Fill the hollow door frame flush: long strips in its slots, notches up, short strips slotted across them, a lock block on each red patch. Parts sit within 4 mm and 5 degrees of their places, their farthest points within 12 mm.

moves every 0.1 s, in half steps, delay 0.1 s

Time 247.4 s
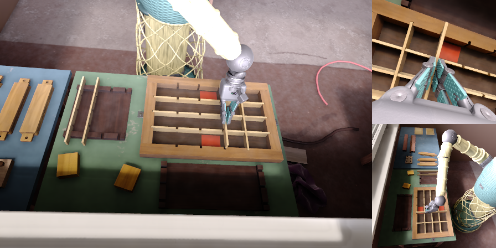C560 R556690366501592461400501500006e464562408

R500508503
R500508503
R501508504
R501508504
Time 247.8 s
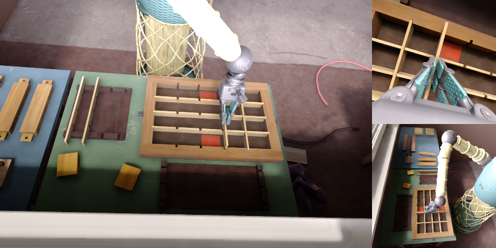C560 R556692367501592461400501500006e465563408

R501510504
R500510503
R500510500
R502510499
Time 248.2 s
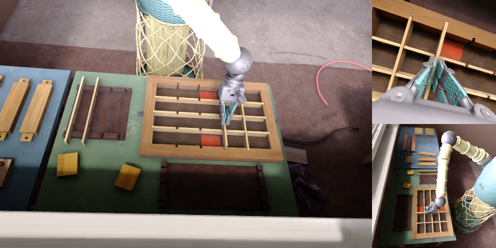C560 R556693367501592461400501500006e466564407

R502512499501500502500
R500512500503500500500
R500512500
R502510499
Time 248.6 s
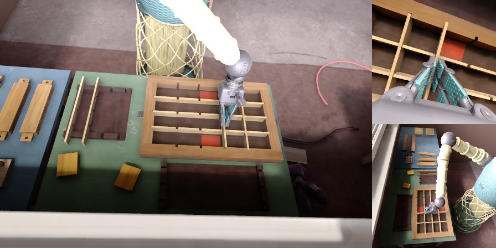C560 R556696367500593463400500500006e466566407

R502510499
R502510499502500499500
R500510500
R500510500500500500500
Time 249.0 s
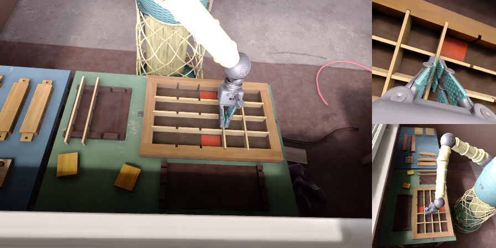C560 R556698367501593463400501500006e466568406

R500510500
R500508500
hold
hold
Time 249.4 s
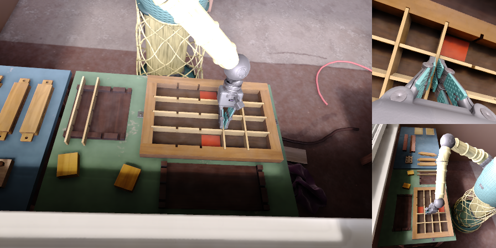C560 R556700367501593463400501500006e467569405

R500504500500500500514
R500500500
R500496500
hold
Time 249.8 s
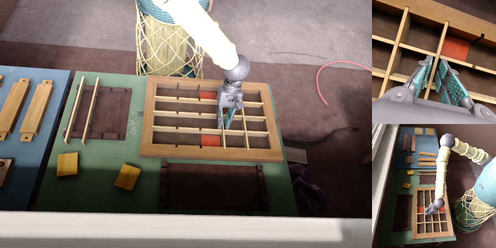C560 R556700367501593463400501500019e467569405

hold
hold
hold
hold
R500494500
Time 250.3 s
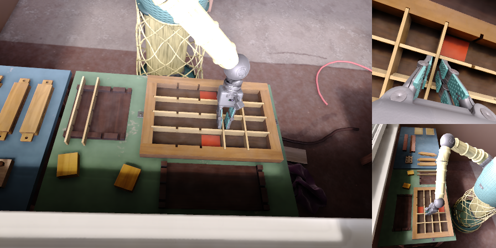C560 R556699367501593463400501500020e466568405

R500490500
R500480500
R497470500
R487464501
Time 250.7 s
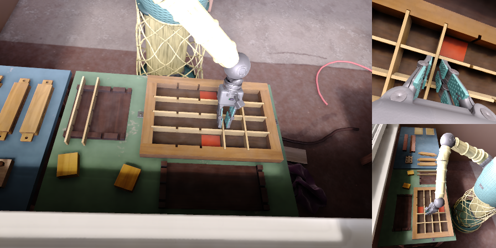C560 R556697367501593463400501500020e466567406

R474466501
R459474501
R448482501501500502503
R432490501501500502503
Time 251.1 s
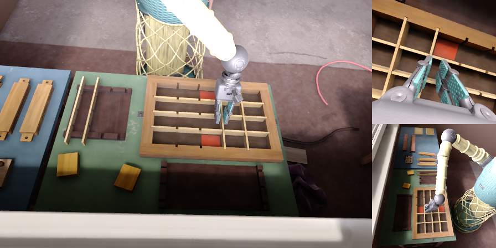C560 R551690367501593463400501500020e459562408

R419496501500500500500
R405498500
R393500502
R391500502
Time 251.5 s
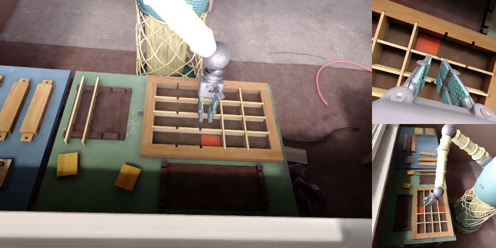C560 R533689367501593463400501500023e444559410

R388500502
R387500500
R387500500
R388498502
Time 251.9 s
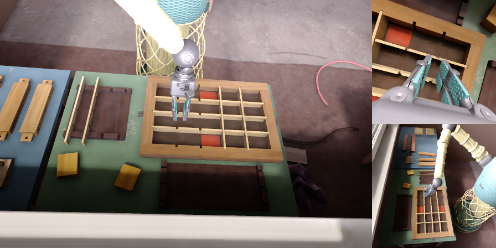C560 R509689367501593463400501500023e423557415

R389498503500500503503
R391498502
R389500501
R387500500500502500500
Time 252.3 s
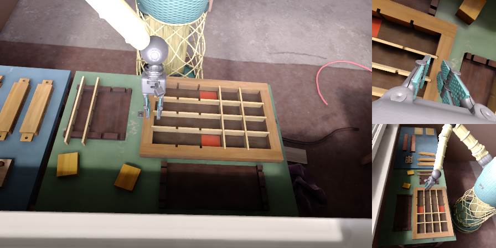C560 R485689367501593463400501500026e401557423

R387500500
R388498502
R391500502
R396502503
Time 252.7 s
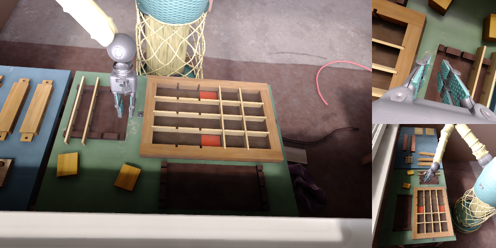C560 R460689367501593463400501500026e380560436

R402506503
R413510501
R428512499
R443512499
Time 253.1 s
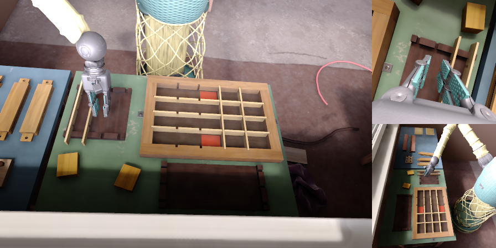C560 R441690368501593463400501500026e363566448

R456512501
R469508501
R482504500
hold
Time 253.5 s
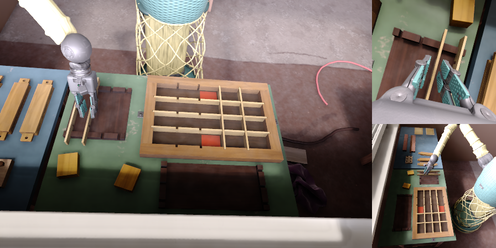C560 R429693368501593463400501500026e357569454

hold
hold
hold
hold
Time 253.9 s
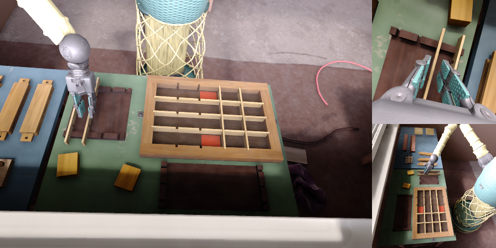C560 R428694368500593463400501501026e356569454

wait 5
R500510500
R500520500
R501526502
R501526502500500500490
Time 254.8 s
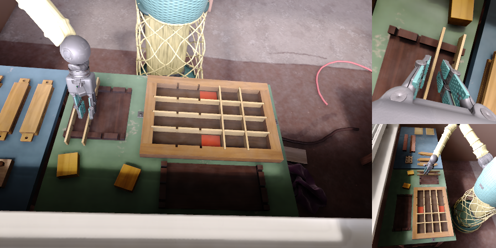C560 R427696368500593463400500501026e357570453

R501516502
R501508502
hold
hold
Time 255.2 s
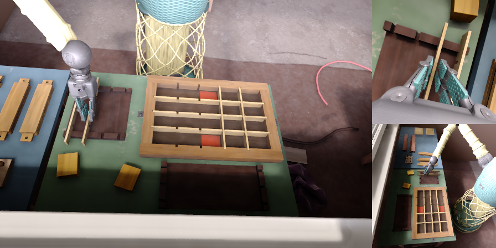C560 R428700368500593463400500501016e357572451

R500498500500500500484
hold
hold
hold
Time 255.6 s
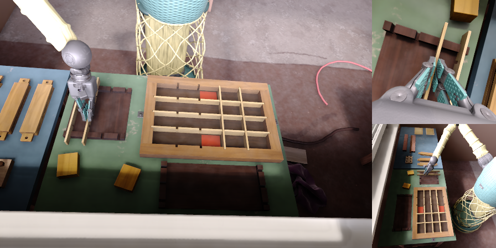C560 R427700368500593463400500501006e357572451

hold
hold
R501494502
R501488502
R501478502
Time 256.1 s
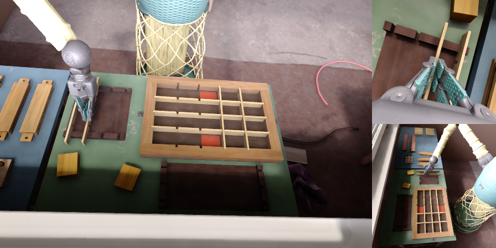C560 R427699368500593463400500501006e357572451

R503468500
R508458501
R516452500
R528456499
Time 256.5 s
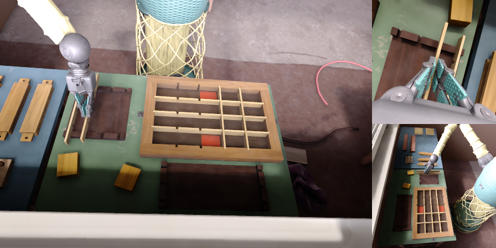C560 R428692368500593463400501501006e357569454

R541466499
R557480498
R568490499
R582496500e552484450
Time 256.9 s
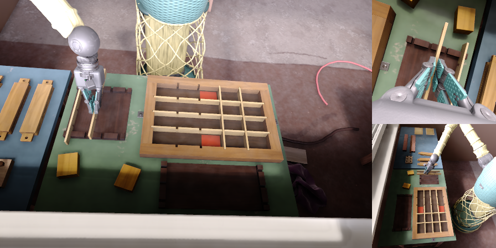C560 R438686367500593463400500501006e362563452

R594498501497498500500
R602500499
R607500498
R609500498
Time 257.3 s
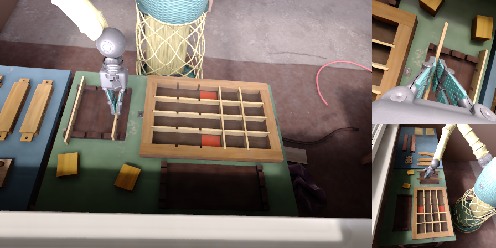C560 R458685367500592462400500500006e376559440

R608500499
R606500500
R608498499499500498500
R608498499
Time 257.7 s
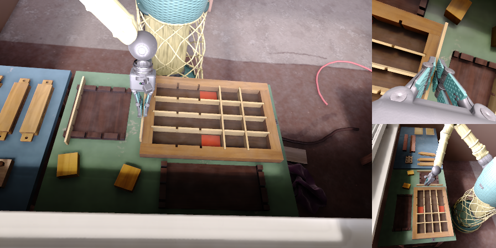C560 R479685367500593462400500500006e396555428

R608500499
R608500499
R607500498
R602502499
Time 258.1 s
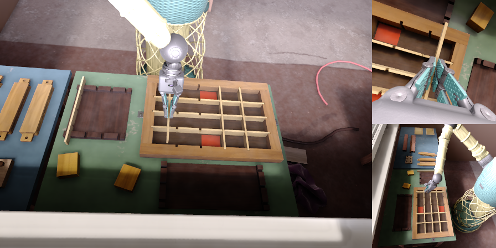C560 R502685367500592462400500500006e417554419

R595506500499500498500
R584510499
R571512499
R555514500
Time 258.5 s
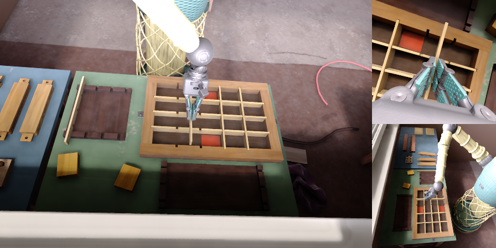C560 R525687367500592461400500501006e436556413

R543512500
R530508501
R518504500
hold
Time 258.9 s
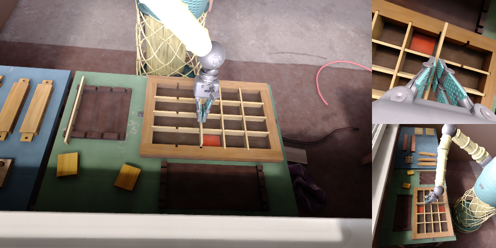C560 R533689367500592461400501501006e445558410

hold
hold
hold
R501500502498500501500
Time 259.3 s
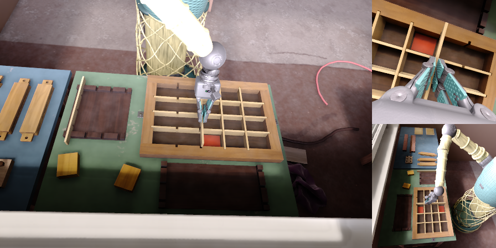C560 R533689367501592461400501500006e445558410

hold
hold
hold
hold
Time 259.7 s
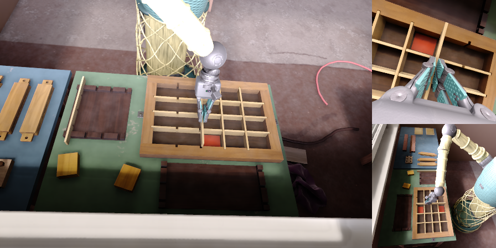C560 R534689367500592461400500500006e446558410

hold
R499500498
hold
hold
hold
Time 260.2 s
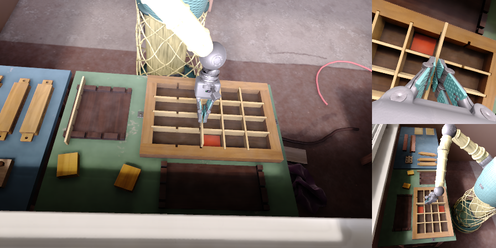C560 R533690366500592461400500500006e446558410

hold
R500502500
R498506501
R498508501
R501508502
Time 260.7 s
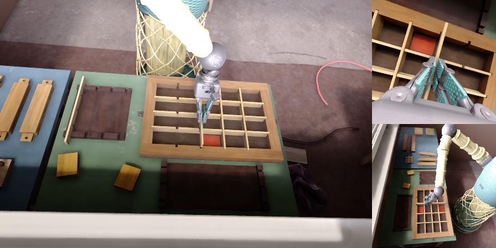C560 R533691367500592461400500500006e446559410

R503508503
R502508506
R501510504
R500510503
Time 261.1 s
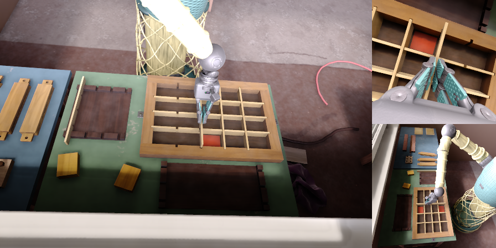C560 R533692367500592461400500500006e447559409

R500510500
R500510500502500499500
R500512500
R500510500
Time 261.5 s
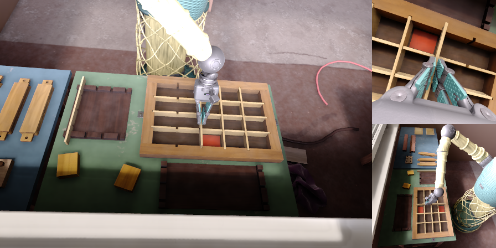C560 R533695367501592462400501500006e447561409

R500510497501500502500
R500510497
R499512498503500500500
R500512500
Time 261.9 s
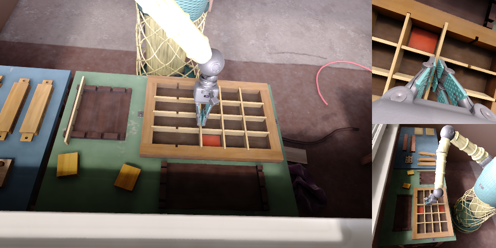C560 R533697367500593462400500501006e448562408

R500510500
R500510500
R500512500
R500512500
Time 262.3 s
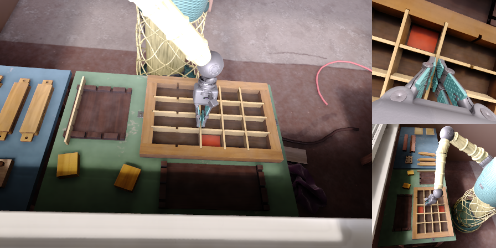C560 R533699367500593463400501500006e448564407

hold
hold
R500502500500500500514
R500498500
R502496499
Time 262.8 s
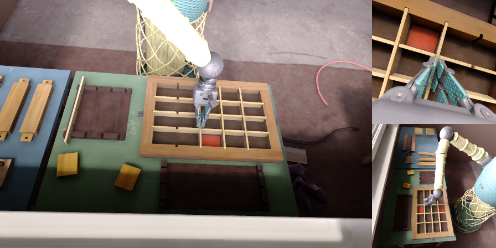C560 R533700367500593463400501500009e448565406

hold
R500498500
hold
hold
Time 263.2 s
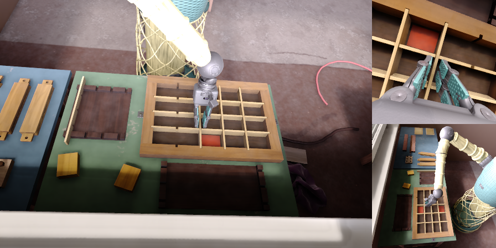C560 R533699367500593463400501501020e448564407

hold
R501494502
R500488500
R500480500
R496472501
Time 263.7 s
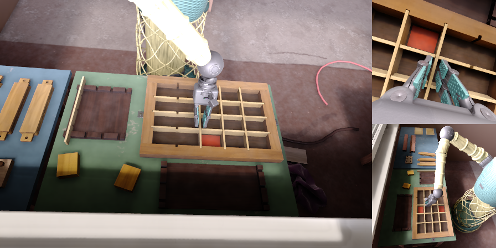C560 R533699367500593463400501500020e447564407

R487466501
R477464501
R464474502
R450482501500500500503
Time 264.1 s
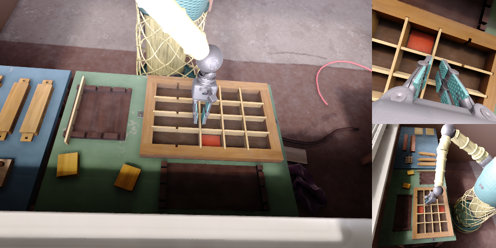C560 R530691367500593463400501500020e443560410

R436490500500500500503
R422498502
R411500501
R401500501
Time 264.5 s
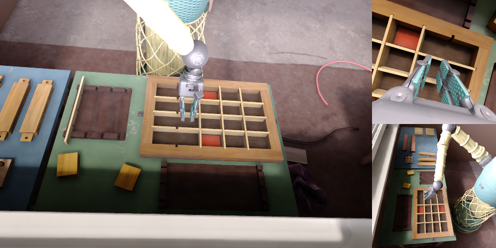C560 R517689367501593463400501500023e430557413

R396500503
R395498501
R396498503
R396498503
